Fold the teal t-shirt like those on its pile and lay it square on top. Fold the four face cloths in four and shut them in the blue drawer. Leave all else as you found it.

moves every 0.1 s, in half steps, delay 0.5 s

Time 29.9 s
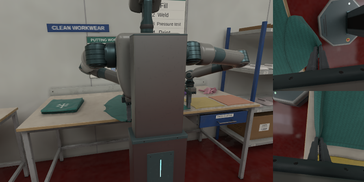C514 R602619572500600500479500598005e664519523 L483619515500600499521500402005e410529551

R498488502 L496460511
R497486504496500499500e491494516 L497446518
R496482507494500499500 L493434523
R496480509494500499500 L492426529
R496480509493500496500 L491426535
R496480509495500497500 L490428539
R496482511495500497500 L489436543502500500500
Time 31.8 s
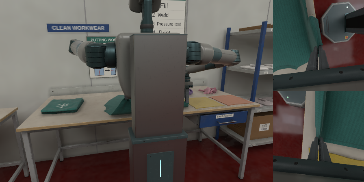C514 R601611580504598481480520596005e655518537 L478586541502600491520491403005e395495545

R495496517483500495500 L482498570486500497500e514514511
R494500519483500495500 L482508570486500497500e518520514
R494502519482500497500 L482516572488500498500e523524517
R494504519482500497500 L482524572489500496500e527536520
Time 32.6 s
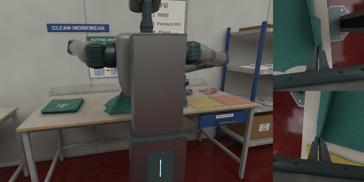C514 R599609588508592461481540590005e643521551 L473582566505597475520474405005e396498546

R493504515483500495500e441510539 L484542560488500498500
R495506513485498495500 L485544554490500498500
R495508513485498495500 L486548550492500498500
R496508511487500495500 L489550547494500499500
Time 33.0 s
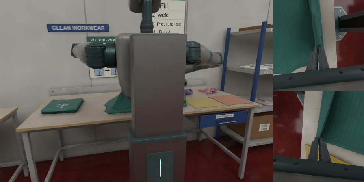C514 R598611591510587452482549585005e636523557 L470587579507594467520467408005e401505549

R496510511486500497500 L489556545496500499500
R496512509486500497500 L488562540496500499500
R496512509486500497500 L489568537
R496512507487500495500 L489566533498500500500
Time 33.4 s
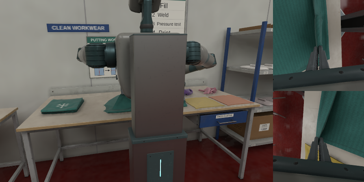C514 R598612594512582443483558580005e627525563 L468595589508591460519459411005e410512553

R496510507489500496500 L492562529498500500500
R497510504491498496500 L494550521498500500500
R498506502 L496536511
L497520505
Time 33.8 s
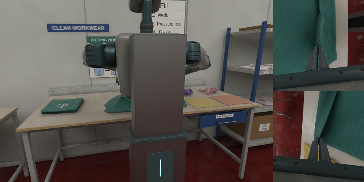C514 R597614596513576437484565575005e619529567 L466605597509589456519455412005e419521556

R498498498498500500500
hold
hold
hold
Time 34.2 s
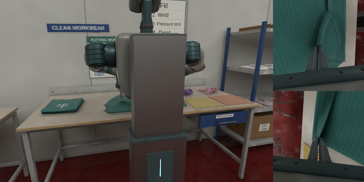C514 R597616598514571431485570570005e612533570 L465615602510588454518453414005e429529557

hold
hold
hold
hold
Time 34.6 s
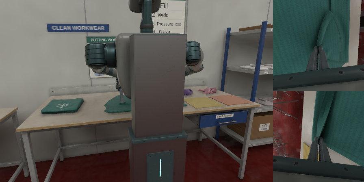C514 R597617598514570430485571569005e611533570 L465617603510589455518454413005e431530557

hold
R499492494502500498508 L500496492498500500509
R500490490502500498522 L501492486498500500522e505494503
R501486486 L502490482
R501486484500500500513 L502488482500500500513
R501484486 L502490480
R499486485 L502490482
R500488490
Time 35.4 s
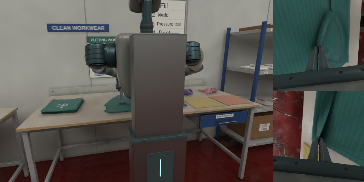C514 R597616598515571431486571569025e612533570 L465617603510588454518453414025e430530557

hold
hold
hold
hold
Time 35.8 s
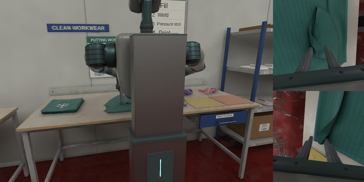C514 R597615596515571431486571569040e615531569 L466615600509588454518453414040e426528557

hold
L499498496
R498498498502500500503 L499498496500500500503
R495496505504500501500 L498496502502500500500
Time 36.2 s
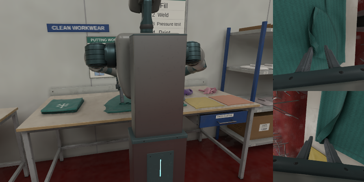C514 R598614595515571431486571569040e616531569 L466615599510588454518453414040e426527556

R493494515508500502503 L496492509506500501504
R490488529514500503500 L494488521512502502500
R488484540520500504503 L492482529516502503503
R486478548527500505500 L491476533522500504500
R486472550533500509500e521464498 L491470533526500505500
R488466549537500509500 L490464531529500506500
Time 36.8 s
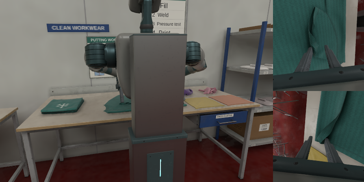C514 R597614596514572432485569570046e616530569 L466615600509589455519454413047e426527556

R489462547539500510497 L491460525531500508496
R489460543541502510500 L492456521533500509500
R490456539541502510500 L495454517533500507500
R490456531539500510500 L495454513531500506500e462446488
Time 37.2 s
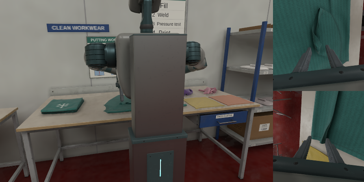C514 R595611604512581443484559579049e618526568 L465611606507593465519464409050e423522556

R491454525535500509500 L496456509528500503500
R493462515527500505500 L497462504522500504500
R496470509522500504500 L498470502516500503500
R495480503514500503500 L500480500510500502500
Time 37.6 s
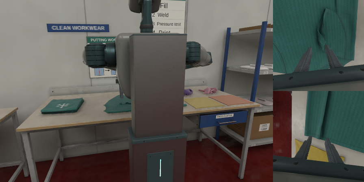C514 R594605612508593463481538591046e628519564 L463605610503599483520483404046e414514555

hold
hold
hold
hold
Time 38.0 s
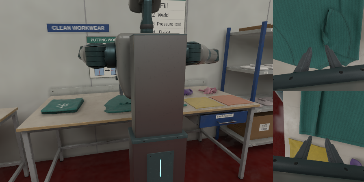C514 R593598616504598480480520596046e636515559 L463598612500600497520497402046e408506553

hold
R500498498
hold
R500498498
hold
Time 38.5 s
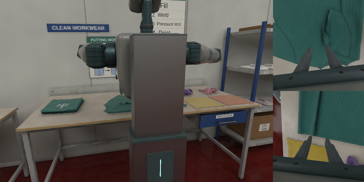C514 R593597616504599483480517596046e637515557 L463597612500600499520499402046e408505552

hold
L504500480500500500496
L510504461500500500489
L519512436
L524522421502500498492
L528536412e480506490
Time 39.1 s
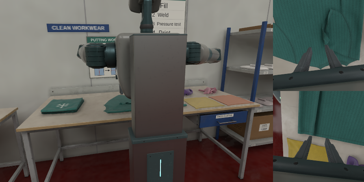C514 R593597616504599483480517596046e637515557 L463597612500600499520499402046e408505552

L525546413500500498492e485514493
L522556429
L517562446498500500495
L509566467
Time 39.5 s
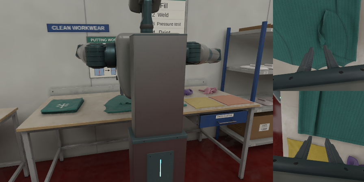C514 R593597616504599483480517596046e637515557 L466599604500600500520500402027e405505551

R498498498 L503562484
L500552498
L497542504
L497524504
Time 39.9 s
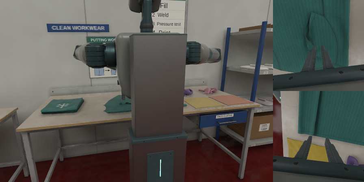C514 R593597616504599483480517596046e637514557 L470608591500600500520500402014e403508550

hold
hold
L498500498
hold
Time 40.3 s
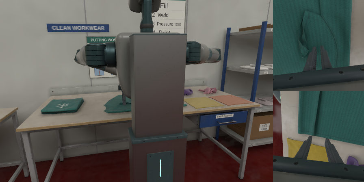C514 R593597616504599483480517596046e637514557 L470618590500600500520500402014e404514550

hold
L497498505
L495498513
L495498524
L494500531
